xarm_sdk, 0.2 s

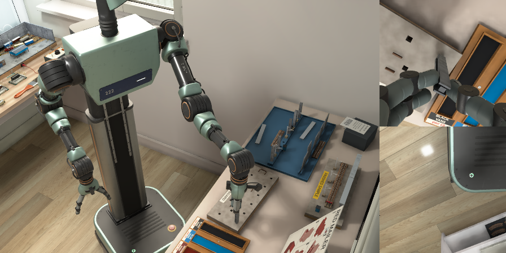R 99 -241 670, 0 0 -100, -1 100 0, 126, tips 0 -75 146, 12 74 147, -12 74 147. L 641 126 894, -1 -5 -100, 74 -67 3, 9, tips 0 10 145, 12 -11 144, -12 -19 146. Base. Camera 1405 -560 2139, -64 42 -64, 58 82 -4
right.set_servo_cartesian([99.4, -241.2, 669.7, -179.9, -0.2, -179.5])
right.set_gripper_position(850)
right.move_thumb(0.0, -74.9, 145.6)
right.move_index(11.5, 73.6, 146.7)
right.move_middle(-11.5, 73.6, 146.7)
left.set_servo_cartesian([641.2, 126.2, 894.1, 178.4, 2.3, 47.6])
left.set_gripper_position(58)
left.move_thumb(0.0, 10.4, 144.6)
left.move_index(11.5, -11.3, 143.8)
left.move_middle(-11.5, -19.1, 146.3)
base.move(0.0, 0.0, 0.0)

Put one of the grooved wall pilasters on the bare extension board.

right.set_servo_cartesian([99.6, -241.1, 669.8, -179.9, -0.2, -179.5])
left.set_servo_cartesian([640.5, 126.5, 892.2, 178.4, 2.4, 47.6])
left.set_gripper_position(87)
left.move_thumb(0.0, 13.4, 143.6)
left.move_index(11.5, -14.3, 142.8)
left.move_middle(-11.5, -19.4, 146.4)
base.move(0.0, 0.1, 0.0)
